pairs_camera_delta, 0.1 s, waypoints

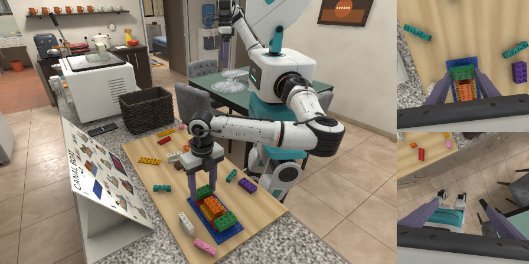R 129 -358 1089, 3 85 52, -2 -52 85, 128. L 16 198 713, 3 85 52, 86 -29 42, 62. Base. Camera 601, -3 -85 -52

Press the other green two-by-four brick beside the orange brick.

R: position x=-1 y=+0 z=+0 | L: position x=+0 y=+6 z=+4 rotation rx=+0.1 ry=+0.1 rz=+0.3 grip=-10 | base forward=-1 left=+0 turn_left=+0.0
